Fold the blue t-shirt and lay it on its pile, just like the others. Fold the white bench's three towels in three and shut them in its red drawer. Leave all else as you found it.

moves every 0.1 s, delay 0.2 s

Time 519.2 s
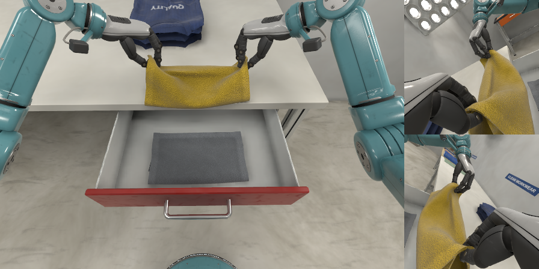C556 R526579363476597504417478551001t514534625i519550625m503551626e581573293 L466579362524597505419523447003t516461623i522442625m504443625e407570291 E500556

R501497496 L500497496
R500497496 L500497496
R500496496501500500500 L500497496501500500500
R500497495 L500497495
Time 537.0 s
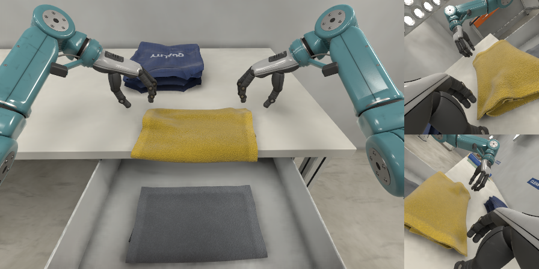C541 R535569368486599504405486526047t515516624i521578625m504578625e574550298 L456569367514599504405515471047t515484624i521422625m504422625e417551296 E500541

R496504503501500504500 L506503503501501496500t500499500m500501500
R496505504501500505500t500501500i500499500m500499500 L506504504501500495500t501495500i500503500m500501500
R495505504502500505500t500502500i500498500m500498500 L506505504502500495500t500498500i500502500m500502500
R496506504502499506500t500504500i500497500 L506507504502500494500t500497500
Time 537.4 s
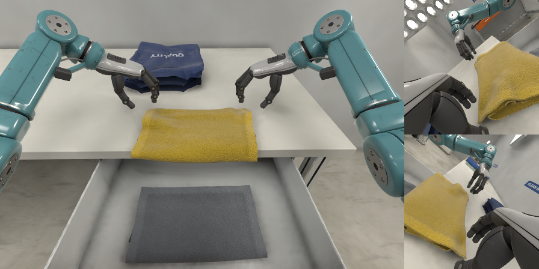C541 R534570369482598505405481526046t515516624i521577625m504577625e573551298 L458570368518598506406519472046t515484624i521422625m504423625e418551296 E500541

R497507503502499507500t500502500i500498500m500498500 L505508503502500493500t500493499i500505499m500504499
R498508502502500508500t500503500i500498500 L503508502502501492500t500499500i500501500m500501500
R499508502502500508500t501507499i500495499m500497499 L502508502502501492500t500495500i500503500m500502500
R501508501502499507500t500502500i500498500m500499500 L501507501502500493500t500502501i500500501
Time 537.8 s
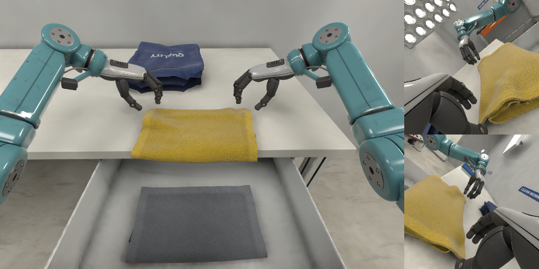C541 R532573371473596507407472524041t515519624i521575625m504575625e573553298 L461573370527596508408529473037t515478624i521427625m504426625e418555296 E500541

R501507500502499506500t500505499i500496499m500498499 L499507500502500494500t500501500
R502506500501500505500t499498500i500501500m500499500 L498505499502500495500
R502505500501500504500 L498505499501500496500i500501500m500501500
R502504499501500503500 L498504499501500497500
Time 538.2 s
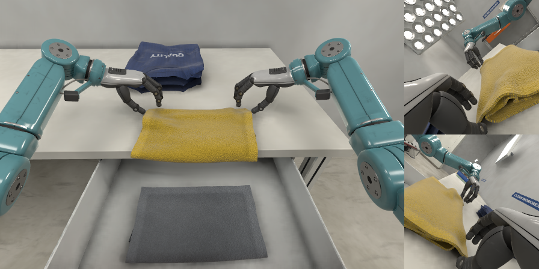C541 R532576371462592510411461523033t515524624i521571625m504573625e574559296 L461576370538592511412539475037t515479624i521427626m504427625e417560294 E500541

R501503499 L499503500
R499502500500500501500 L502502501500500499500
R496503501 L505502501
R493503502t501499501 L506502502
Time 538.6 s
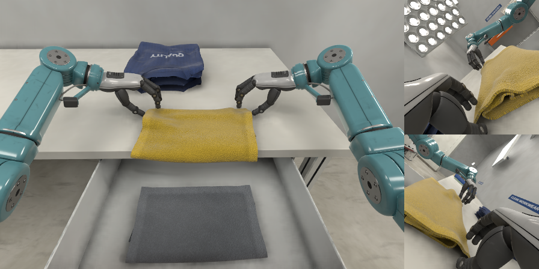C541 R532577371460591511412458522035t515522624i521572625m504573625e575561296 L461577370541591512413542475036t515479624i521428626m504428625e417562294 E500541

R493503502 L506503502
hold
L502502501t500501501
Rt500498500
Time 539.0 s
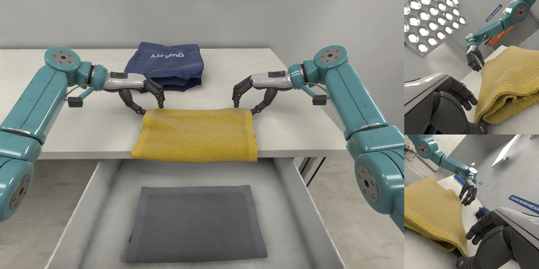C541 R530577372459591511412458522035t515523624i521572625m504573625e574560296 L463577371541591512413542475035t515478624i521428626m504428625e418562294 E500541

Rt500497500
R498503501t500496500i500501500 Lt500502500i500499499m500499500
R496503501500500499500 L503502501500500501500t500503500i500499500
R494502501499500497500t500495501i500502501m500501501 L506502502499500503500t500504500i500498500m500498500
R492503502499500496500t500495501 L508502503499501504500t500504500
R492503502499500496500t500495500m500502500 L507502502499501504500t500504500i500499500m500498500
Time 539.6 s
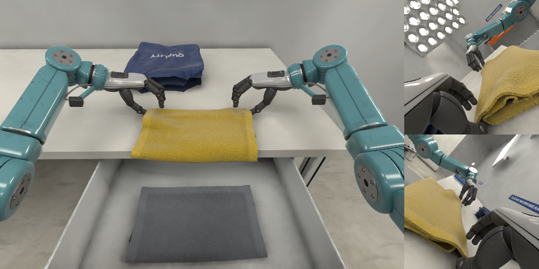C541 R530577372460591511412459522036t515521624i521573625m504573625e573560296 L463577371540591512413542475036t515478624i521427625m504427625e419561295 E500541

R492504502499500496500 L507502502499500504500
R492504503499500497500t501497500i500501500 L507502503499500504500t500503500i500499500
R491503503499500497500m500501500 L507502503499500503500
R492503502499500498500 L506502502499500502500
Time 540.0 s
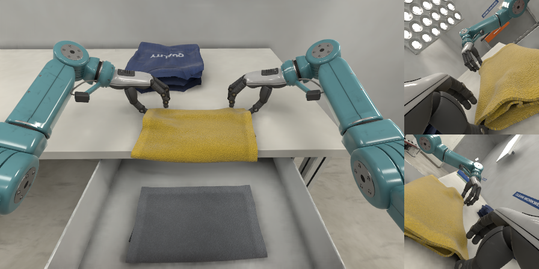C541 R527577372466593510409464523042t515517624i521574626m504574625e571557297 L466577371535593510410536475042t515482624i521426625m504425625e421559296 E500541

R493503502t500500501 L506502502
R494503502t500501500 L506502502t501500500
R493503502t500502500 L506502502t501499500
R493504502 L505501502
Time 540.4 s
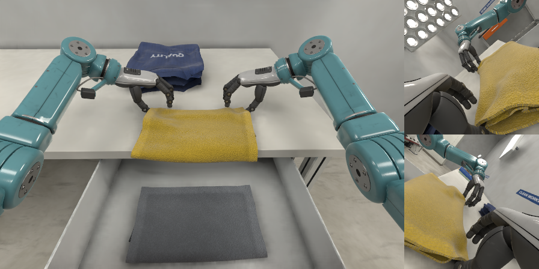C541 R524577373469595508408467523045t515515625i521575626m504575625e568554298 L469577372531595509409533475044t515484624i521425625m504425625e424556297 E500541

R494503502500500500500t500502499 L505501502t500498501
R495503501t500502500 L505501502
R496502501
Lt500499500
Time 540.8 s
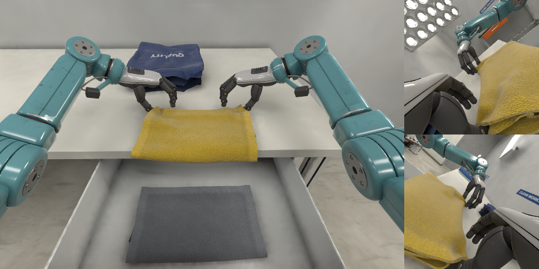C541 R522577374469595508408468524043t516517624i521575626m504575625e567554299 L471577373531594509409533474043t515483624i521425625m504425625e425556297 E500541

hold
Rt499500500
Rt499502500i500498499m500498500 Lt500498499i500502500m500502500
Rt500504499i500495499m500499500 Lt500495499i500503500m500501500
R500501500500500501500t500508499i500493499m500498500 L500500500500500499500t500491498i500505499m500502499
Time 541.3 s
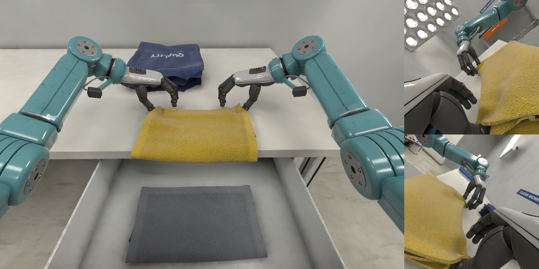C541 R521577374469595508408468524041t515519624i521575626m504575625e566554299 L471577373531594509409533474042t516481625i521425625m504425625e426555298 E500541

R501500500t501513498i500491499m500496499 L499499499t500487498i499507499m500503500
R502500500501500502500t501510498 L497499499501500498500i499506499m500504499
R503500499t501512497i499492498m500494499 L497500499t499503502i500500501m500501501
R503500499500500501500t500509498i499493498m500495499 L497500500t499504502i500501501m500504501
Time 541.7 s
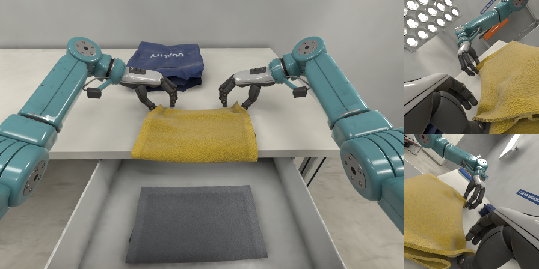C541 R522577374467594509409466523023t516530623i521566624m504571624e567554298 L471577373533594510410534475024t516469623i521432624m504429625e425556297 E500541

R503499499500500501500m500495500 L497500500500500499500
Rt500504500i500496500m500496500 L497500499t500498500m500501500
R502501500500500501500t500503500i500497500m500497500 L497501499500500499500t501491498i500505499m500502499
R503500500500500502500t500504500i500496500m500497500 L498500499t500496500i500504500m500505500
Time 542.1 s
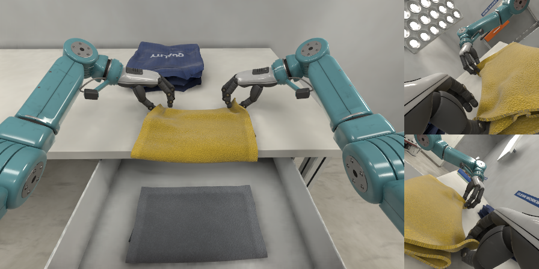C541 R523577373466594509409465523009t516538621i520559623m504566624e568555298 L470577373534593510410536475026t515473625i521433625m504432626e424557297 E500541

R503500499t500504499i500496499m500496499 L498500499500500499500t500496499i500503499m500503499
R502500499501500501500t500504499i500496500 L498500499501500498500t501493498i500505499m500504499
R502500499t500505499i500495499m500496500 L497500500t501486495i500509497m500505498
R503500499500500501500 L497500500500500499500t501488496
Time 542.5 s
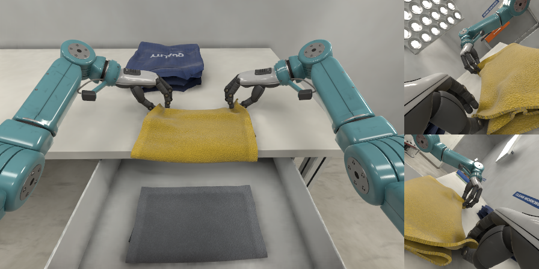C541 R524577373464593509410463523004t516541621i520557623m504562623e569556298 L469577372536593510411537475017t515468624i521437625m504435625e423558296 E500541

Rt500506498i500494498 L498500499500500499500
R502501500500500501500t500507498i500493498m500498500 L498500499t501495499i500505499
R502501500500500502500m500498500 L498501499500500499500m500501500
R503500499 L497500499500500499500t501494498i500506498
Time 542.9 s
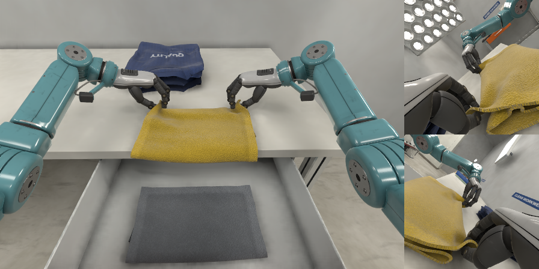C541 R525577373463592510411462523001t516541622i521557624m504559624e569557297 L468577372537592511411539475004t515459621i521441624m504440623e422559296 E500541

R503500499501500501500t500508497i500492497m500498499 L497500500500500499500i499507498m500502500
R502500499501500501500 L497500500501500499500t501493498m500502500
hold
R501500500m500499500 Li500508498m500502500
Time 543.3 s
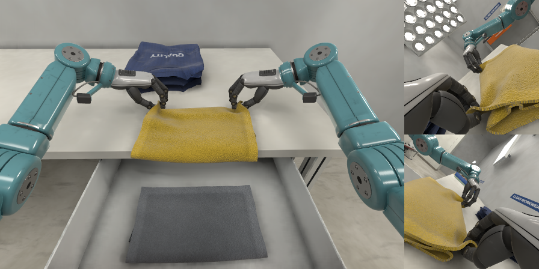C541 R526577372461592511411460523000t516541622i521556624m504557623e570559297 L467577372539592511412540475003t516459621i521441624m504440624e422559296 E500541

hold
R500500500 Lt501492497m500502499
Li499508497m500503499
Rm500499500 Lt501491497
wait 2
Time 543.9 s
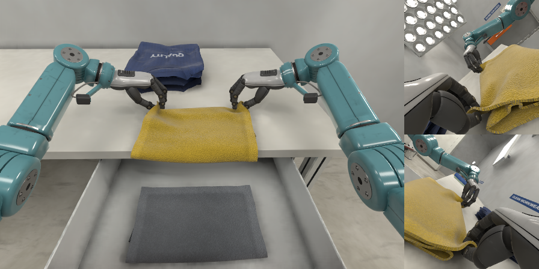C541 R526577372461591511412459523000t516542622i522556624m504556624e571559297 L467577372539591512412541475002t515459622i521442625m504442624e421560295 E500541

R500499500 L500499499i500509497
R499497499501500500500 L501497499501499500500
R499495498502501500500 L500496498
R499495497502501500500 L500495498502499499500t501491497
R499493497503501500500 L500493498503499499500
R499491497503501500500 L500491497504499500500
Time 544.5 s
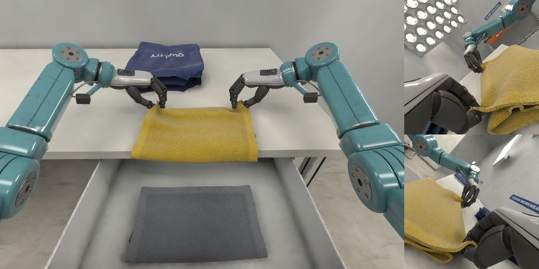C541 R526576372461591512412459523000t516542622i522556624m504555624e571560296 L467576371539591513412541475002t516459622i521442625m504442624e420561295 E500541

R500490496504501500500 L500490496504499500500
R500489495504501501500 L500489495504499500500m500503499
R500489495504501501500 L500489495504499500500
R500488495505501500500 L500489495504499500500e490503496
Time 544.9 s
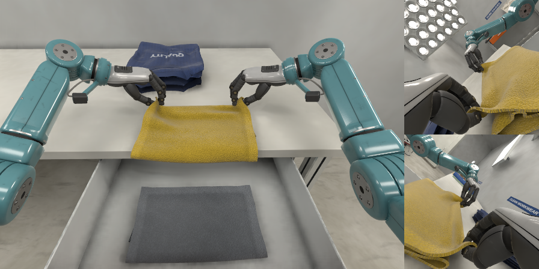C541 R525572371461591517412458522000t516542622i522556624m504555624e573563295 L467572370539590518413543476002t516459622i521442625m504442624e418564293 E500541

R500490495504501500500 L500490495504499500500t501490497i499510497
R501492496504501500500 L500491495504499500500
R501492497503501501500 L499492497503499499500
R500494497502501501500 L499493498503500499500t501490496m500503499
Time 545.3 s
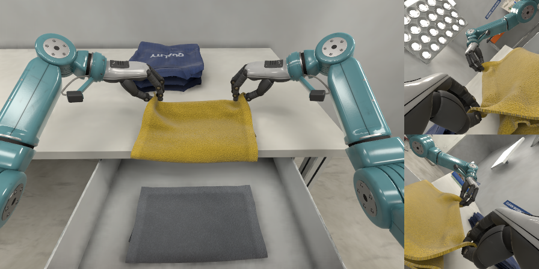C541 R525567369461589524413456521000t516542622i522556624m504555624e576567293 L467567368538589525413544477002t516459623i521442625m504443624e414566291 E500541

R500496498502500500500 L500495498502500500500i500511496
R501497498 L500497498m500504499
R500497499501500500500
R500499500 Lt501489496
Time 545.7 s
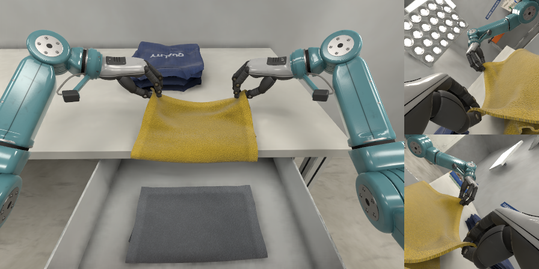C541 R525565368461588527413455520000t516542622i522556624m504555624e576568293 L467564367539588528414545478001t515458623i521442626m504443624e413566291 E500541

hold
L500500500501500500500
hold
hold
R500498499501500500500 L500498499
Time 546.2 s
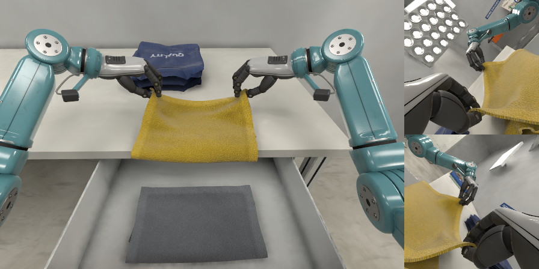C541 R526564368461588528413455520000t516542622i522556624m504555624e577568293 L467564367539588529413545478001t516459623i521442625m504443625e413566290 E500541

R500495498502500500500 L500496498501499500500
R500493496502501500500 L499493497503499500500
R501492496503501500500 L499492496503500500500
R501491495504501500500 L500490494504500500500
